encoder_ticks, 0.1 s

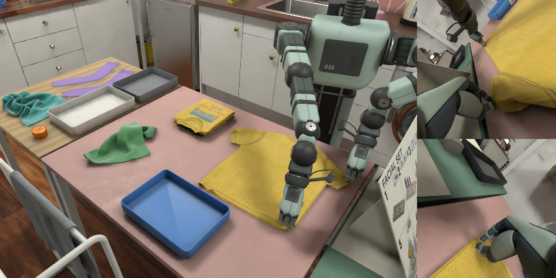R joints 90 -18 -2 25 13 -30 12, 721 -53 812, -1 0 -100, 100 -6 -1, 0, tips 13 30 102, 14 45 102, 6 37 61, -8 34 55. L joints 110 23 53 118 50 34 -10, 479 92 822, 0 0 -100, -99 14 0, 0, tips 12 -33 103, 14 -45 104, 6 -38 53, -8 -36 47. Torso joints 684. Base. Camera 1346 -63 1534, -75 -28 -59, -35 94 0
3072,1849,2026,2330,2193,1707,2181,0,13,30,102,14,45,102,6,37,61,-8,34,55,3295,2315,2646,3389,2614,2431,1930,0,12,-33,103,14,-45,104,6,-38,53,-8,-36,47,684,0,0,2048

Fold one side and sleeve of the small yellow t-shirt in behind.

3078,1848,2031,2345,2195,1717,2181,0,17,55,89,19,23,89,6,37,58,-8,34,52,3296,2315,2646,3389,2614,2431,1930,0,17,-65,84,20,-16,85,6,-38,53,-8,-36,48,684,0,0,2048
